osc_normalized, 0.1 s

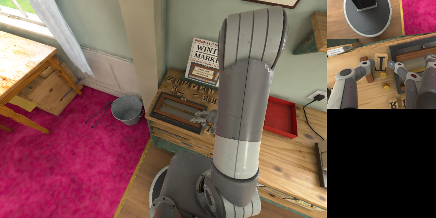R 401 29 78, -7 8 -99, 29 96 6, 32, tips 0 -30 176, 30 116 164, 0 26 178, -30 116 164. Base. Camera 2 179 878, 46 17 -87, 35 -94 0

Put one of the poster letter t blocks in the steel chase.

[0.025, 0.114, 0.020, -0.004, -0.004, 0.024, 0.62, 0.000, 0.000, 0.000, 0.000, 0.000, 0.000, 0.000, 0.000, 0.000, 0.000, 0.000, 0.000, 0.000, 0.000, 0.000]
